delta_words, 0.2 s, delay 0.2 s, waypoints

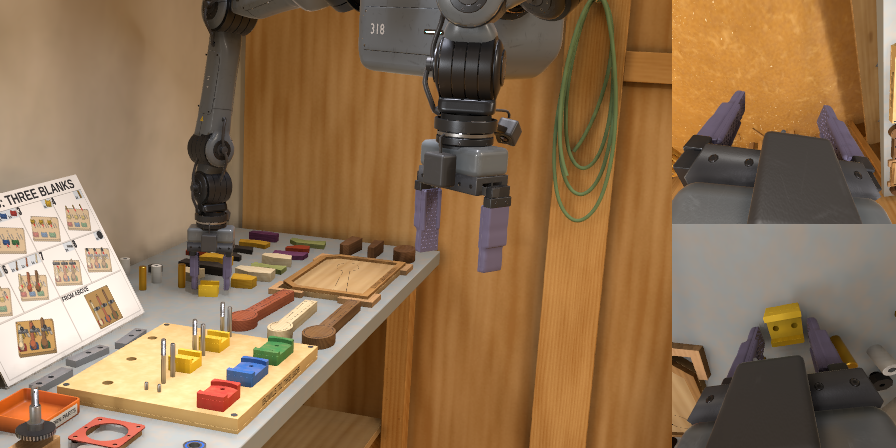R -244 574 1978, 0 100 0, -100 0 -1, 56. L 149 262 1073, 0 100 0, -59 0 81, 94. Base. Camera 1456, 1 22 98, 100 -4 0

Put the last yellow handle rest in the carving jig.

R left 2 down 6 tipaway 0 L right 0 B500500500
